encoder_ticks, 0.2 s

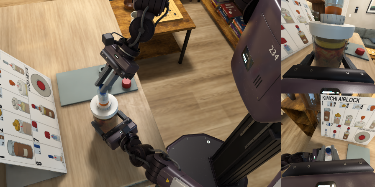R joints 103 48 -101 120 -50 -21 -54, 538 -60 263, 58 36 -73, 52 -85 0, 18. L joints 33 32 -76 85 6 8 -137, 538 -63 59, 54 -82 -20, -83 -55 0, 85. Torso joints 801. Base. Camera 513 390 884, -12 -55 -83, -99 12 6
3219,2591,895,3415,1477,1808,1434,18,2424,2417,1185,3015,2117,2134,492,85,801,0,0,2048

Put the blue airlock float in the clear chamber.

3203,2593,886,3413,1495,1794,1419,14,2426,2417,1185,3017,2114,2130,492,76,801,0,0,2048
